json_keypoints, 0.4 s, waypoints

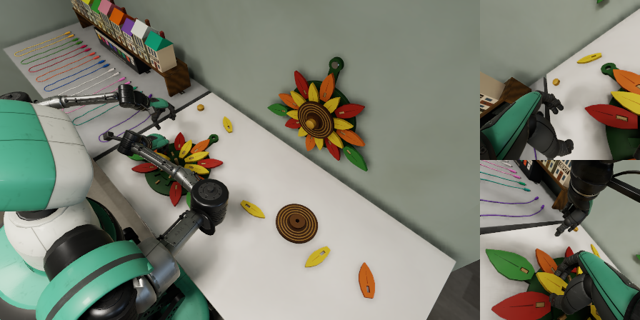R 387 234 49, 0 2 -100, 90 44 1, 31, tips 14 21 125, 23 66 125, 6 67 125, -10 43 56, -22 42 51. L 506 345 68, 1 0 -100, -99 -14 -1, 59, tips 15 -9 124, 24 -83 125, 7 -83 125, -10 -40 66, -22 -39 60. Base. Camera 163 -450 855, 43 44 -79, 71 -70 0
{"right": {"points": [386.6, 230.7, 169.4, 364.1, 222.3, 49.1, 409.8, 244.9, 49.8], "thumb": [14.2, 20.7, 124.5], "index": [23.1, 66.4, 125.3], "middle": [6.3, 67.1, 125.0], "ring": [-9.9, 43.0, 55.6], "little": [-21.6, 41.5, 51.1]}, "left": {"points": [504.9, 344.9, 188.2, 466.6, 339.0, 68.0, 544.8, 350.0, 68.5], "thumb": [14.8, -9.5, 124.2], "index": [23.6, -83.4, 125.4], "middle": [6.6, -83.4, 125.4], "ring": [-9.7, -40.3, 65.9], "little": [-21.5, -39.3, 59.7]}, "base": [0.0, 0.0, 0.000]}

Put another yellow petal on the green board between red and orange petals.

{"right": {"points": [387.8, 230.8, 161.6, 371.0, 225.5, 41.5, 403.5, 241.4, 41.7], "thumb": [15.7, 33.9, 122.3], "index": [22.3, 59.4, 123.4], "middle": [6.0, 61.2, 123.1], "ring": [-10.1, 43.2, 55.1], "little": [-21.2, 41.5, 51.2]}, "left": {"points": [504.8, 344.8, 188.3, 466.4, 338.9, 68.0, 544.8, 350.0, 68.5], "thumb": [14.9, -9.3, 124.2], "index": [23.6, -83.6, 125.4], "middle": [6.5, -82.8, 125.4], "ring": [-9.8, -40.2, 65.5], "little": [-21.3, -39.3, 59.7]}}
